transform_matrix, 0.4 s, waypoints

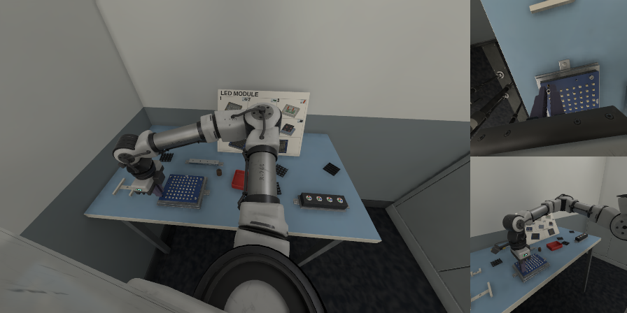R 460 388 60, 1 0 -100, 98 21 1, 8. Base. Camera 246 24 578, 66 20 -72, 29 -96 0
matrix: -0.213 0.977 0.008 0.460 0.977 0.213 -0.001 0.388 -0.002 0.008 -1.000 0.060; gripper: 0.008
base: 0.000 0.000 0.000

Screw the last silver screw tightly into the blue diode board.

matrix: -0.214 0.977 0.005 0.460 0.977 0.214 0.000 0.386 -0.001 0.005 -1.000 0.055; gripper: 0.005
